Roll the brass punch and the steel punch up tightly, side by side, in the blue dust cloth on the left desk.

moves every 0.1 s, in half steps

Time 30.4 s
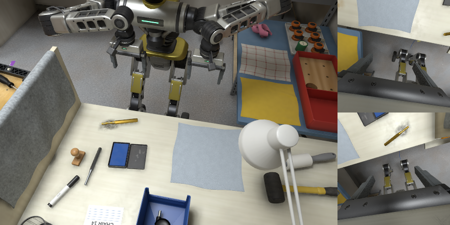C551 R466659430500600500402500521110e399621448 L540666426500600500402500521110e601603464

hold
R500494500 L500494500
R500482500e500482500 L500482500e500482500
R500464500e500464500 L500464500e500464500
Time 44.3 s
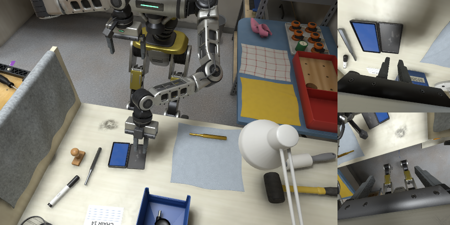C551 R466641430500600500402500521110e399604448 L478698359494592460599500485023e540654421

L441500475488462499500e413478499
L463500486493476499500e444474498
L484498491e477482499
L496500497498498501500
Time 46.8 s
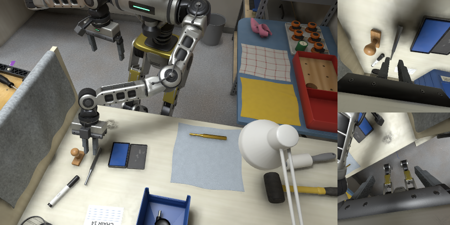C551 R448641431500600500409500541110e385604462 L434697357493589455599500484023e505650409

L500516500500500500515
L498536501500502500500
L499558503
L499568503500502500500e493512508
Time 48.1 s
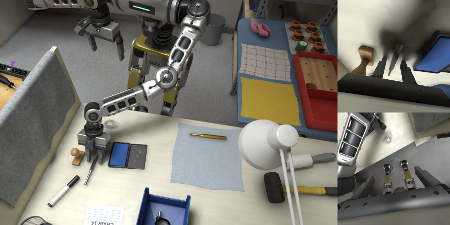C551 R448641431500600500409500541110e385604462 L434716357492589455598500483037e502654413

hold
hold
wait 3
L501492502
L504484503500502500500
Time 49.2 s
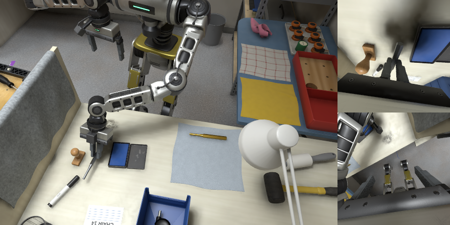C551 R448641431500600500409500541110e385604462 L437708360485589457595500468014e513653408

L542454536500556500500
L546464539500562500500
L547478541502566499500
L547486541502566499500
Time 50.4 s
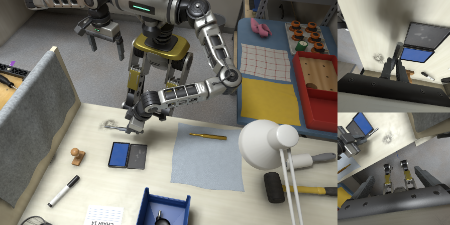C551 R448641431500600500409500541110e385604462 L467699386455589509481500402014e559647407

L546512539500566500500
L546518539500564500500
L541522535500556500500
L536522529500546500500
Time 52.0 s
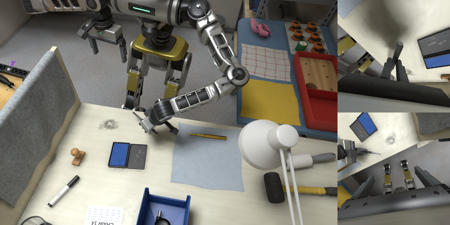C551 R451641425500600500406500535110e386604455 L485705394468589532430500428014e565648410

R502500499 B519501551
L503500501 B522501559
B524501567
L502500499 B526502572
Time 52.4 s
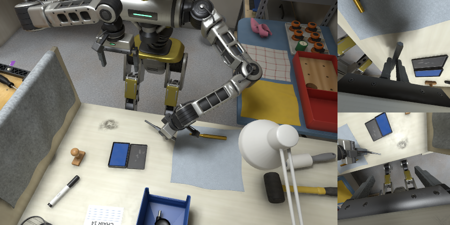C551 R464641411500600500401500517110e394604429 L503705387462589525445500417014e578648417

R502500499 B528502576
B528502577
B528502577
B527502575
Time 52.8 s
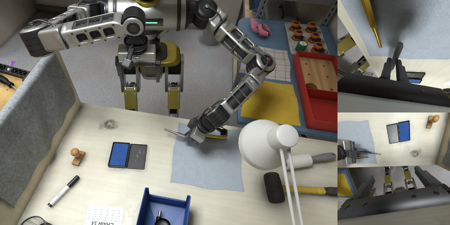C551 R481641398500600500400500496110e411604398 L524706382458589517463500407014e593648428

B526502571
B523501564
B521501556
L498498501 B517501547
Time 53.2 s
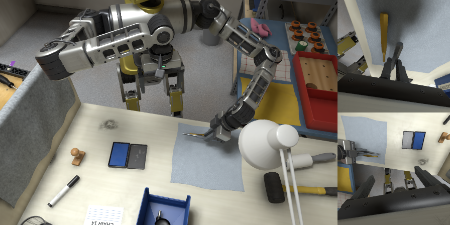C551 R501641388500600500403500475110e430604375 L547706382455589508484500401014e603648441

B513501537
B509500526
B505500514
R496500500 L497498499
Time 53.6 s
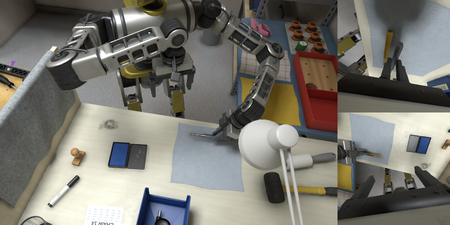C551 R507641386500600500405500469110e440604367 L554706383455589505490500400014e606648447

hold
hold
hold
R502500499
hold
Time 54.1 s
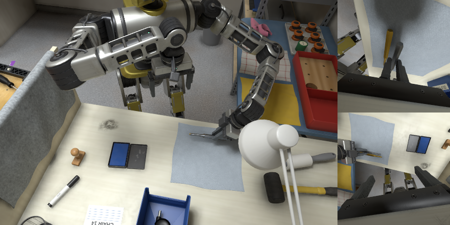C551 R507641386500600500405500469110e439604367 L553705383455589505490500400014e606648446

hold
hold
L499508498
L498516496
L498526496500502500500
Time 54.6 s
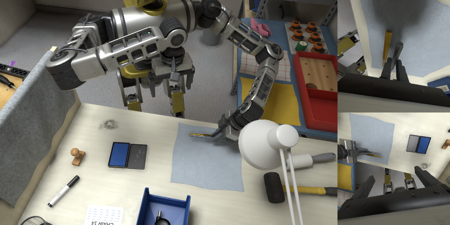C551 R507641386500600500405500469110e440604367 L553707383455589505490500400014e606649446

L498532496
L498534496
L499528498
L500520500
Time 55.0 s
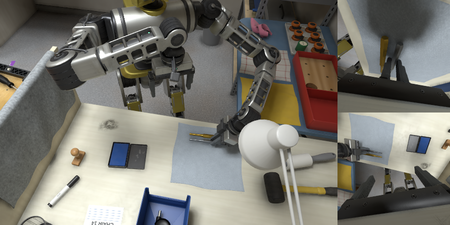C551 R507641386500600500405500469110e440604367 L553715382455589505489500401014e604652445

L500514500
L500506500
hold
hold
L500500500500500500510
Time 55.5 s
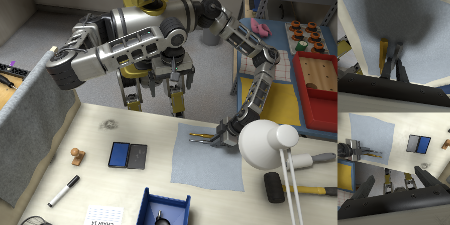C551 R507641386500600500405500469110e440604367 L553716382455589505489500401014e604653445

L500500500500500500507
hold
hold
hold
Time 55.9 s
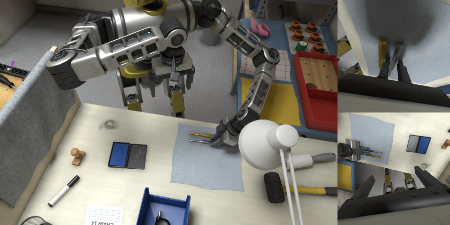C551 R507641386500600500405500469110e440604367 L553716382455589505489500401021e604653445

hold
R504512503500494500460e499490503 L500496500
R507526505497488499460e499488503 L500492500
R515546510495478498460e508508498 L503486501
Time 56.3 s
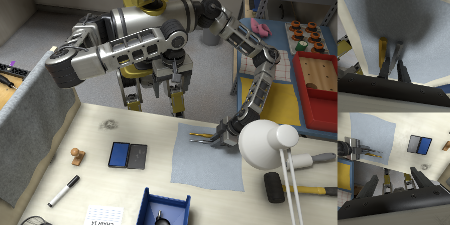C551 R508644386500600499406500465074e439602367 L553715382455589505489500401021e604652445

R519566515494468497460e518526495 L507482505499500498500
R526588518493458495463 L514478509498500496500
R530602522492452493500 L521474514499500494500
R534610525492448493500 L527472522500500491500
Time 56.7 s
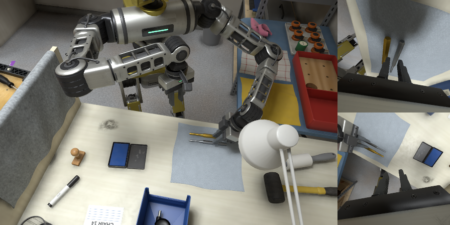C551 R513662390505600494421500439028e444611366 L555710384457590504489500401021e606650448

R534610525492448493500 L535476527499498489500
R533610523493448490500 L541486530500498487500
R533610523494446489500 L546496532499500485500
R531608524494448489500 L545504533499500485500
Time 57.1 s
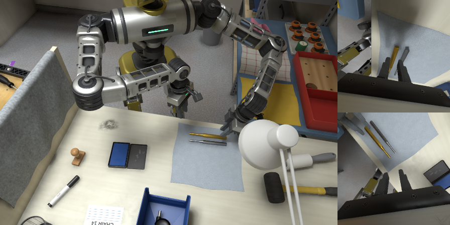C551 R520686395513599493451500413028e450625366 L564707390466594503490499400021e610645454

R531604524494450489500 L541510530500500487500
R527592522497456490500 L533514523500500491500
R522576516498464492500 L526516518501500493500
R516554509499474494500 L518514513499500494500
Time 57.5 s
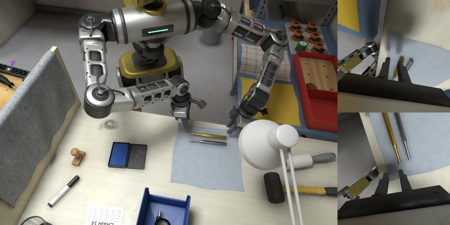C551 R526707400522597496483500402028e453636368 L572710396474596502490500400021e612643460

R510534506500484496500 L511510508
R505514504 L505506504
R501504502500498500500
hold
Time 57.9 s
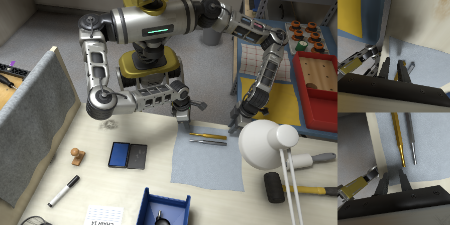C551 R528711401524597498490500400028e454638369 L573711397475597502490499400021e613643462

hold
R504506498500502500500 L503506496502502499507
R506514499500504500500 L503516494
R504524500500504500500 L504524495502502499500
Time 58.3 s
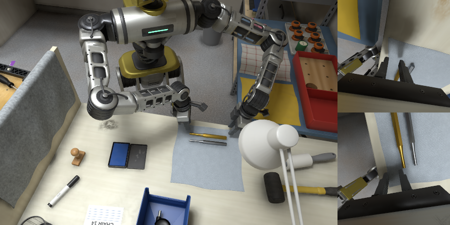C551 R528713401524597497489500401028e455639369 L574713396476597503489500401028e612644460

R503526501 L504526498
R501520502500502500500 L501520497499502498500
R500512500 L500512500
R500506500
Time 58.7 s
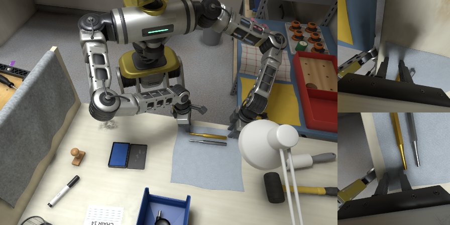C551 R529717401524597497488500401028e455642370 L574717396477597503488500401028e611645459

hold
hold
L500504500
hold
R500504500
hold
L500506500
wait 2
R500506500500500500494 L500504500501500502494
hold
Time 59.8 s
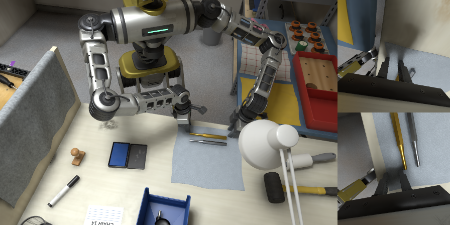C551 R529717401524597497488500401022e455642370 L574717396476597503488500401022e611646459

R499504498501500502494 L500504500500500500494
hold
R499506498500500500494 L501504502500500500494
hold
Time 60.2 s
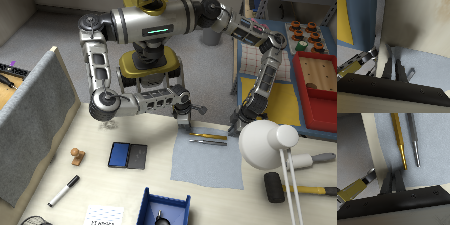C551 R529717401524597497488500401011e455642370 L574717396476597503488500401010e611646459

R499504498500500500497 L500506500500500500497
hold
R499506498501500502497 L500504500500500500497
hold
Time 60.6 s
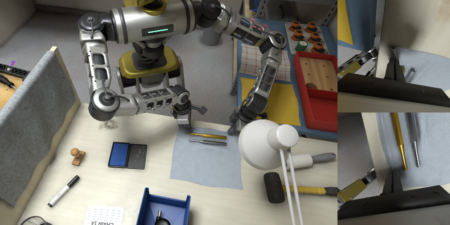C551 R529717401524597498488501401002e455642370 L574717396477597503488500401002e611646459

hold
hold
R499506498498502501497
L501504502500500500504
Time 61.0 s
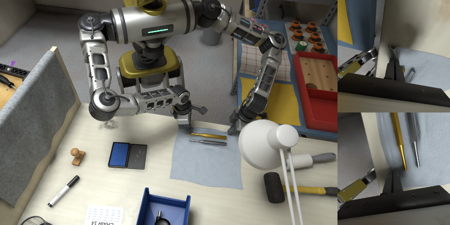C551 R529717401524597497488500401002e455642370 L574717396477597503488500401002e611646459

R498506501500500500500
R500506500500500500504
hold
hold
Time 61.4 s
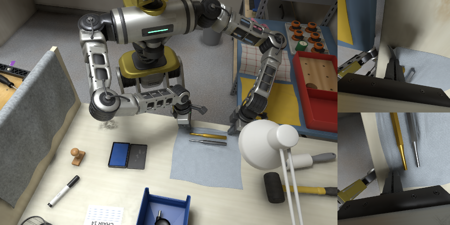C551 R529717401524597497487500401002e455642370 L574717396477597503488500401002e611645459

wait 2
R497500499 L502500499
R498494496501498502500 L501492497503498501500
R497484490 L501482493
R497474486 L500474487
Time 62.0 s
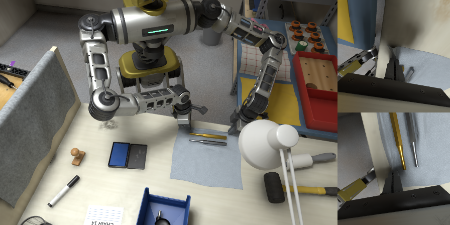C551 R529715400524597497488500401002e455641369 L574715395476597504489501401002e611645459

R495474478 L498474476
R495478469 L496478468
R494486463 L495486462
R494494460 L496494459
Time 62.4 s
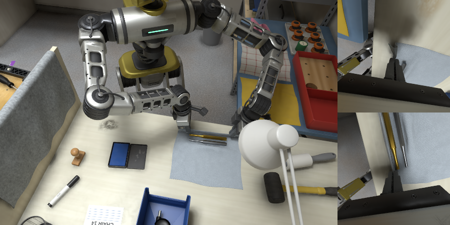C551 R528711394524597498488500401002e451637368 L573710389476597504489501401002e610645454

R495504457 L496502459498500501500
R496508459 L496508459
R495512462 L496512463
R494512467 L496512468
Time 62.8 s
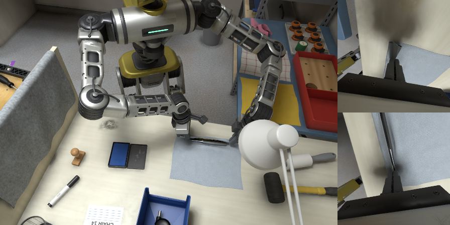C551 R527712385524597498488500401002e448636367 L572712380475597503488501401002e607647446

R496510475 L498510476
R499506485 L500506484
R499502494 L500502491
hold
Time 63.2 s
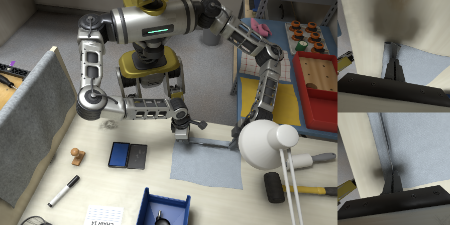C551 R527713381524597497488500401002e447637367 L572713376475597503488500401002e605648443

hold
hold
hold
R500500500500500500526 L501500502500500500526
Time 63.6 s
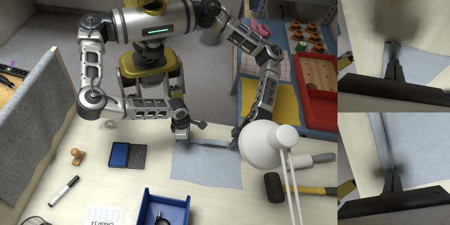C551 R526713381524597497488500401002e447637367 L572713376476597503489500401002e605648443

hold
hold
L499500498
R500500500
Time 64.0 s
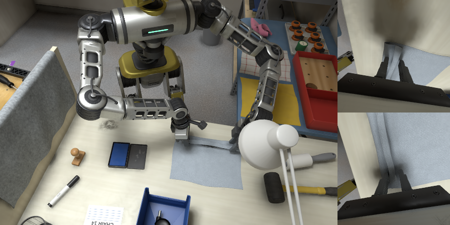C551 R526713381524597497488500401028e447637367 L572713376476597503489500401028e605648443

hold
hold
R499498498 L499492498
R499494498 L500484496
R501490497 L496474493499508498500
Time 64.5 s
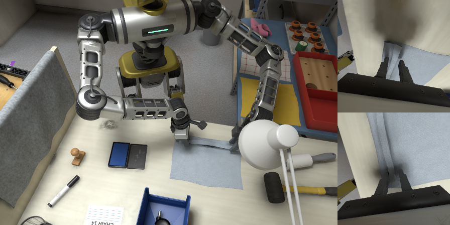C551 R526713381524597497488500401028e447636367 L572711376476597503489500401028e605647443

R498486496 L491468496500520496500
R494482497 L485472501498536492500
R487478498 L481480508496550488500
R479476500 L477488512495560487500
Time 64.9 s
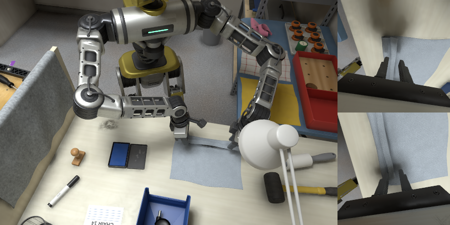C551 R525709381524597497488500401028e445634366 L569706376482598507464500407028e604645439

R471476504 L476492515493564488500
R461478507 L476496515492564489500
R454478511 L476498515490564490500
R447480515 L476502515491564491500
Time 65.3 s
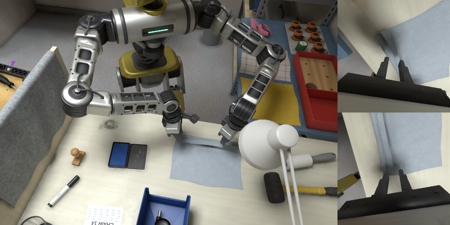C551 R517704382524597497488500401028e437631365 L564704379495600506425500434028e603643437

R442480515 L476506515489564492500
R444482514 L475508513487564493500
R451484515500500500500 L476508515486564496500
R461486512 L478508514487562498500
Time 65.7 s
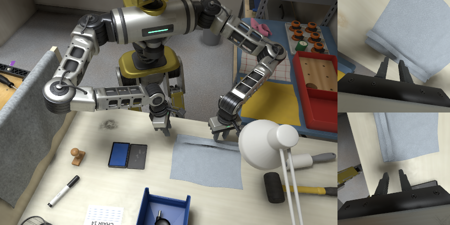C551 R505700385524597497488500401028e425628366 L558706382501600497403500477028e604643438

R469490510 L480508513488556499500
R476494506 L485506510491542500500
R486496503 L490504507494526501500
R494498501 L495502503498512501500
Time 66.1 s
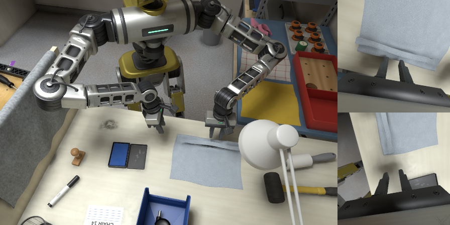C551 R500698387524597497488500401028e420626367 L555707384499600490400500510028e605643441

L498500501500504500500
hold
L500500500
L502502499500500500522
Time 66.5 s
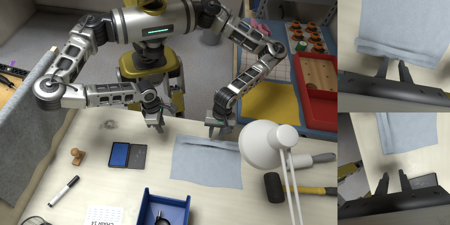C551 R500698387524597497488500401028e420626367 L555707384499600490401500512028e605643441

L501512497
L500524496498498501500
L498524496
L499518498
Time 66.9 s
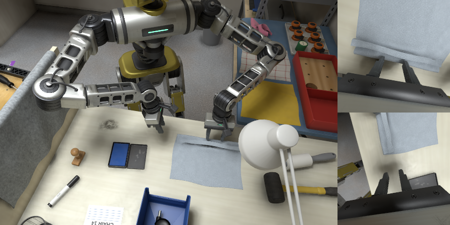C551 R500698387524597497488500401028e420626367 L555711384499599489401500511050e605645441

L499510494
L499506485
L497502472
L496502463
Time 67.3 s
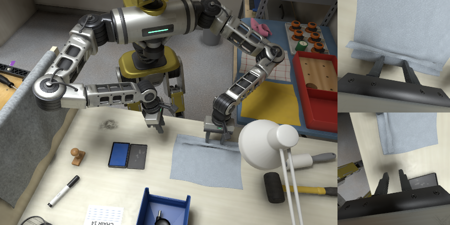C551 R500698387524597497488500401028e420626367 L554713380499599489401500511050e603646439

L495502457
L494504455
L495504457
L495500462
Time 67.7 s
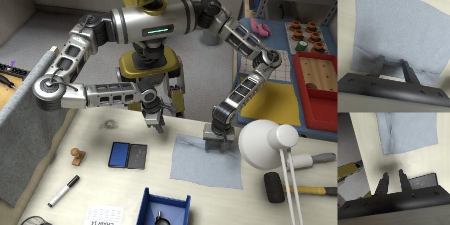C551 R500698387524597497488500401028e420626367 L553713371499599490401500511050e599647432

L499490480
L500480504
L505478536
L506484558
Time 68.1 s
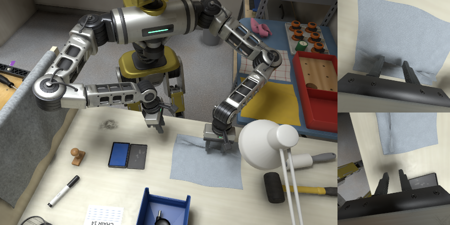C551 R500698387524597497488500401028e420626367 L553710372499599489401500511050e600645433

L509496568
L507504564
L505504538
L500502513
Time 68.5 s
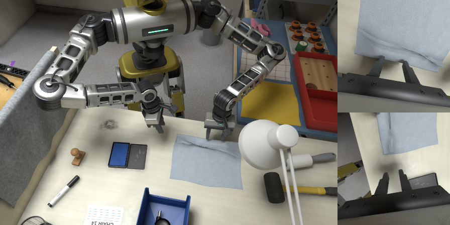C551 R500698387524597497488500401028e420626367 L555710384499599489401500511050e605644441

hold
hold
L501512502503502501500
L501524502
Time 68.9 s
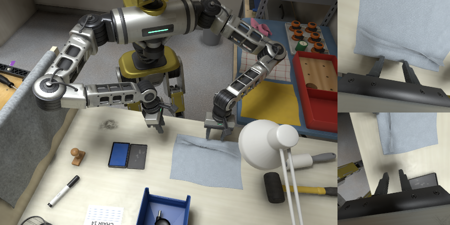C551 R500698387524597497488500401028e420626367 L555711384499599490401500512050e605645441

L500520496
L498508483
L496502466
L494502455
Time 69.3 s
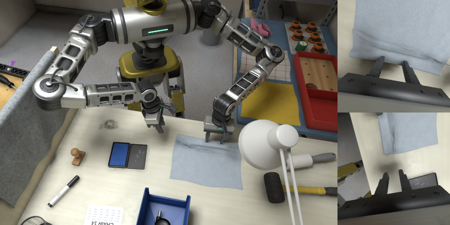C551 R500698387524597497488500401028e420626367 L554713381499599490401500512050e603646439

L494502455
L495502462
L498492479
L500480500
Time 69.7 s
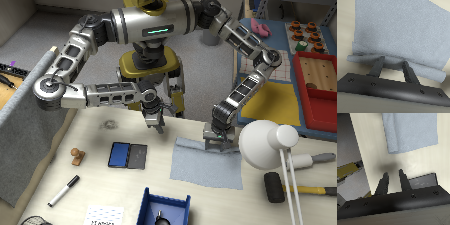C551 R500698387524597497488500401028e420626367 L553712373498600491401500512050e600646433

L504480525
L506488540
L504496532
hold
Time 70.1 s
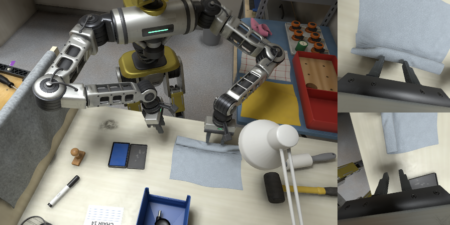C551 R500698387524597497488500401028e420626367 L554709379498599490401500512050e603645438

hold
hold
hold
hold
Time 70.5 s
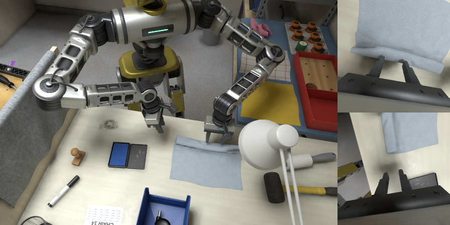C551 R500698387524597497488500401028e420626367 L554710379498600490401500512050e603645438

hold
hold
L502514504
L501526506
